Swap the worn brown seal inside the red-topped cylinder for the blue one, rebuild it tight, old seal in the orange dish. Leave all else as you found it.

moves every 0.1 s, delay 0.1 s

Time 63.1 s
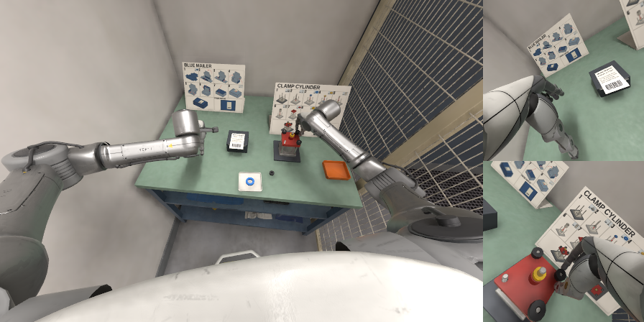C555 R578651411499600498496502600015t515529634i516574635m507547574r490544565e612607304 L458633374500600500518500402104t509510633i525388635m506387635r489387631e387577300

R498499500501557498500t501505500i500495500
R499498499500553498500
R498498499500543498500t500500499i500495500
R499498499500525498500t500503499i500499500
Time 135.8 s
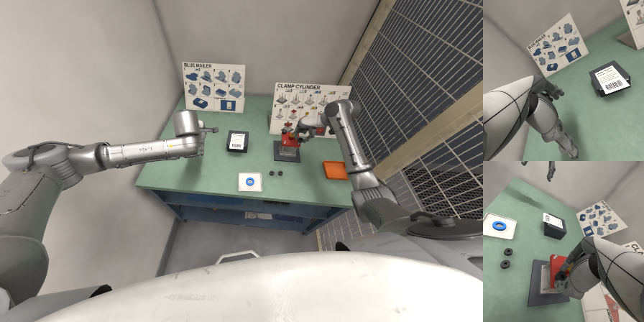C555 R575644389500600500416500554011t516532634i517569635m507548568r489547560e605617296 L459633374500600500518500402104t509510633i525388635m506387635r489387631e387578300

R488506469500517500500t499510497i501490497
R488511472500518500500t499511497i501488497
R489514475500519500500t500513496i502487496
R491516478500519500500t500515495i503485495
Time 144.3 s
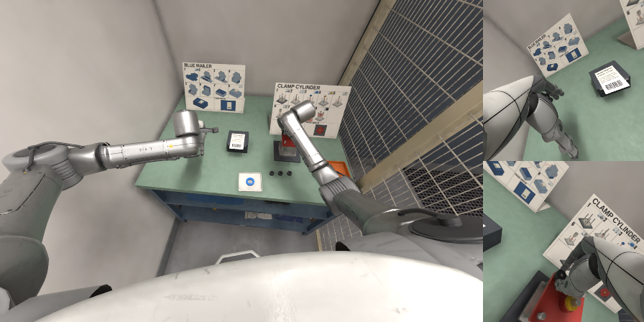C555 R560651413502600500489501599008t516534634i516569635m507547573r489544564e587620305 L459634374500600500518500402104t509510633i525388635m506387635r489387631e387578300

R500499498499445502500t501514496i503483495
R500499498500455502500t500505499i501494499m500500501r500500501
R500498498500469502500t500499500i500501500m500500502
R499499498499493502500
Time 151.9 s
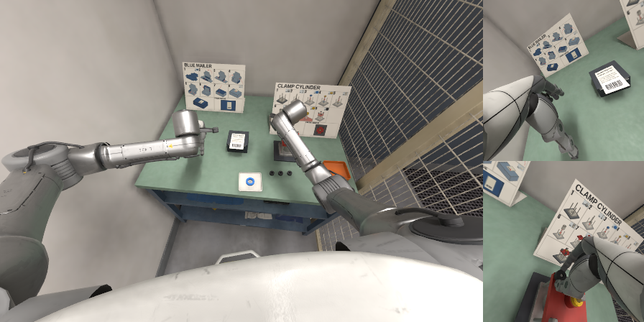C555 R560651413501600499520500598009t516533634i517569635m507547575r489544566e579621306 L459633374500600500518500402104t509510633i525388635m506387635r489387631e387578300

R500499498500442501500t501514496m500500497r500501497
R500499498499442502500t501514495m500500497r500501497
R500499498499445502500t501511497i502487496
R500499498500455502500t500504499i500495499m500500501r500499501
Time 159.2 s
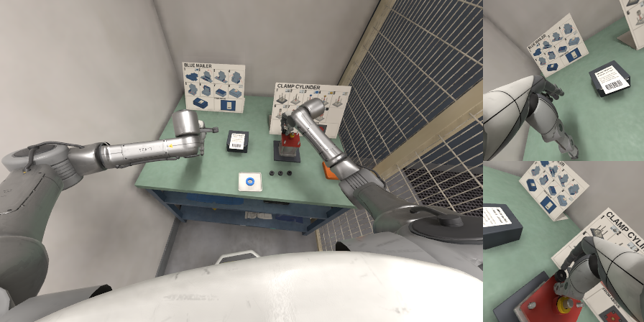C555 R560651413499600499479501598017t515527635i516575636m506547580r489544571e596615307 L458633374500600500518500402104t509510633i525388635m506387635r489387631e387578300

R498498499501558498500t501505500i500495500
R499498499500557498500t501506500i500494500
R499499499500551498500t501506500i500494500
R499499499500540498500t500505499i500495499
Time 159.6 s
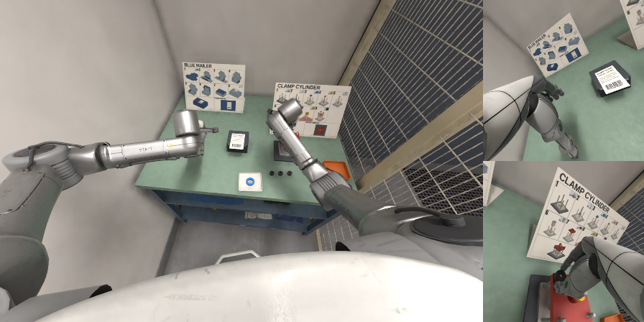C555 R560650413498600500559501581012t515531635i516571636m506547580r489544571e574620310 L459633374500600500518500402104t509510633i525388635m506387635r489387631e388578300

R499499498500519498500t501511497i502489497m500500497r500500497
R499499498500494498500t502517494i503483494e506499501
R500499498500472499500t501517495i502482494m500500497r500500497
R500498499499455500500t501517495i502481494m500500497r500500497
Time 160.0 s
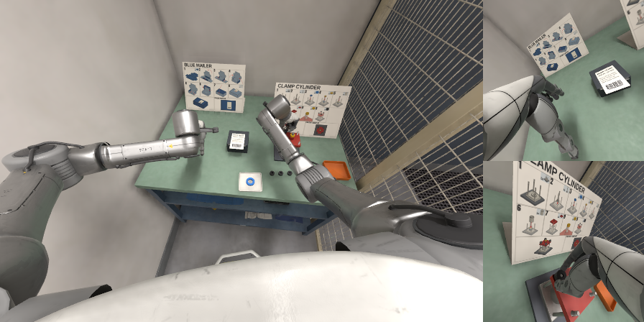C555 R560651412500600500580500560009t516533634i517570636m506548578r489544569e567618313 L459634373500600500518500402104t509510633i525388635m506387635r489387631e388578299

R500498498499446500500t501517495i503481494m500500497r500500497
R500499498500443501500t501517495m500500497r500500497e554496487
R500499498500442501500t501517495m500500497r500501497
R500499498500442502500t501517495m500500497r500501497
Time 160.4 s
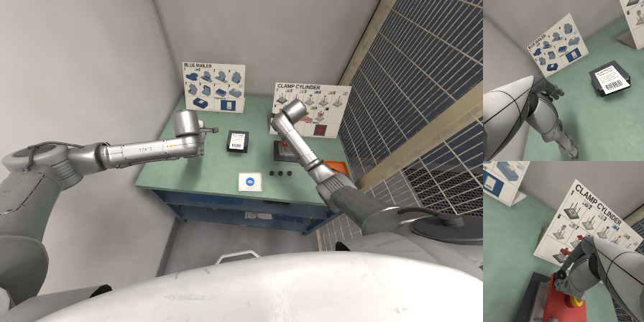C555 R560651413501600499520501598009t516534634i516569636m507548574r489544565e585619307 L459633374500600500518500402104t509510633i525388635m506387635r489387631e387578300

R499499499500442502500t501517495m500500497r500501497
R499499499500443502500t501517495m500500497
R500498498500450502500t500509498i501491498m500500499
R500498499499461502500t500501500i500501500m500500502r500500502
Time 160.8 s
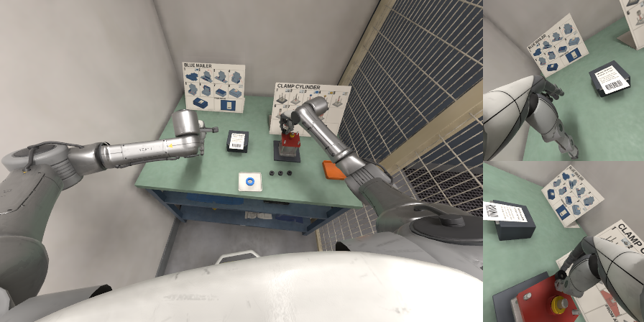C555 R559651413502600500440501580009t516533634i516569636m507548570r489545561e603607311 L458633374500600500518500402104t509510633i525388635m506387635r489387631e387578300

Rt500499500
R499498499500505501500i500501500
R499498498500528501500
R499498498500545501500t500500499i500501500e488530479
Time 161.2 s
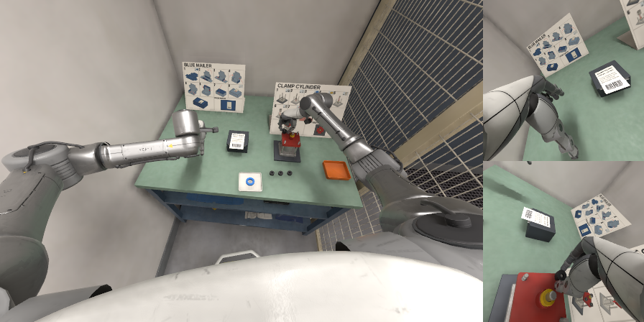C555 R560650412501600500420501559012t515531635i516571636m507548572r489545563e606601315 L459633373500600500518500402104t509510633i525388635m506387635r489387631e387577299

R498499498501554500500t499496500i500504500
R498499499501557499500t499496500i500504500
R498498500501557499500i500503499
R498498500501558499500i500500499m500499503r500499503
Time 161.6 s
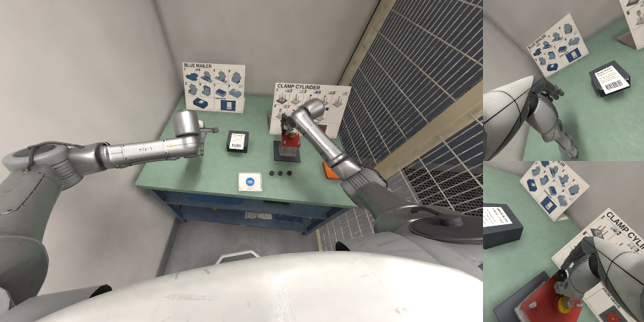C555 R560651412499600499479501598017t515529634i516575636m507548572r489545563e598614307 L459633374500600500518500402104t509510633i525388635m506387635r489387631e387578300

R499499500501558499500t501505500i500494500m500499508r500498508
R499499500500557498500
R498499499500551498500t501505500
R498498499500540497500t500499500i500495500e461485523
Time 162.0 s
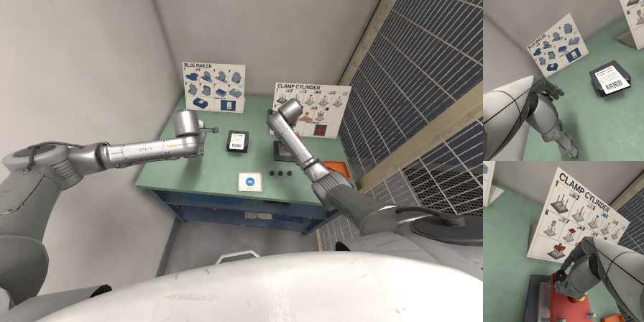C555 R560651413498600500559502581012t515531634i516572636m507547579r489543570e575619310 L459633374500600500518500402104t509510633i525388635m506387635r489387631e388578300

Rt500504499i500494499
R500498499499495498500t501511497i502488496m500500497r500501497
R500499498499472500500t502517495i503482494r500500497
R501499498500455500500t501516495m500500496r500500497
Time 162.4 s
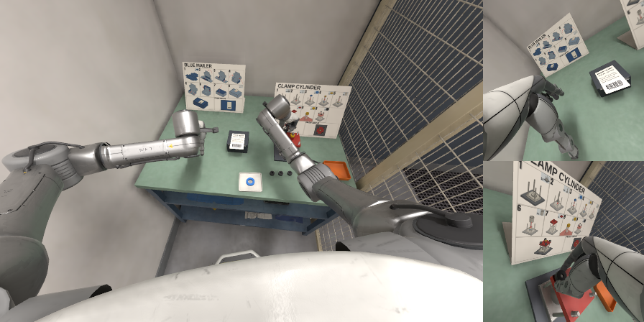C555 R560651412500600499577500564009t516533634i517570636m507547578r489544569e571618312 L459634373500600500518500402104t509510633i525388635m506387635r489387631e388578299

R500498498500445500500t501516495m500500497r500500497e552504482
R500498498500442501500t501516495m500500497r500500497
R500499498500443501500t501515495m500500497r500500497
R500498498500443502500t501515495i503482494m500500497r500501497
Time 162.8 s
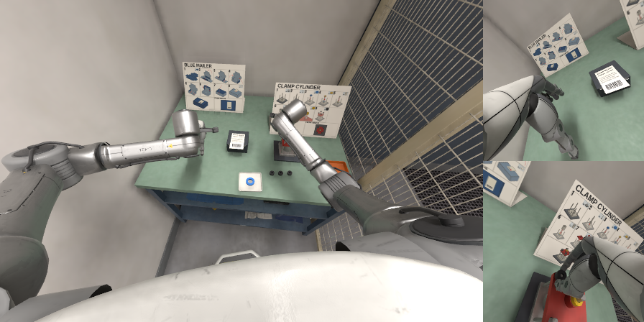C555 R559650413501600499519501598008t516534634i517570636m507547575r489544566e587618307 L459633374500600500518500402104t509510633i525388635m506387635r489387631e387578300

R500498498500443502500t501515495m500500497r500501497
R500499499500443502500t501515496m500500497r500501497
R500498499500449502500t501508498i501491498m500500499r500500499
R500498499499460502500t500501500i500501500m500500502r500499502
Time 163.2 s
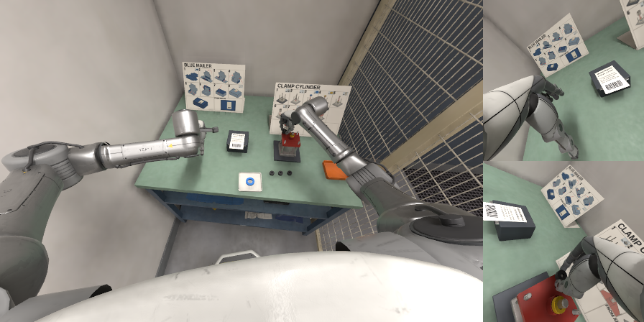C555 R559651413502600500440501580009t516533634i517569635m507547571r489545562e604606311 L458633374500600500518500402104t509510633i525388635m506387635r489387631e387578300

Rt500501500
R499498499500506501500t500500499i500501500
R499498498500529501500t500500499i500501500
R499498498500545501500t500499500i500501500e490529479
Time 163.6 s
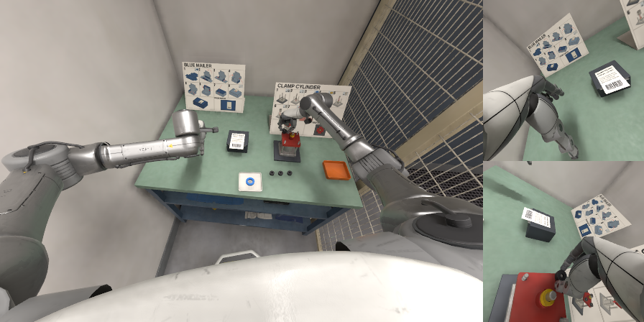C555 R560650412501600500420501559011t515532634i517571636m507547572r489544564e606600315 L459633373500600500518500402104t509510633i525388635m506387635r489387631e387577299

R498498499501554500500t500497500i500503500
R498499499501557499500
R498499500501557499500t500499500
R498499500501557499500t500499501m500500504r500500503
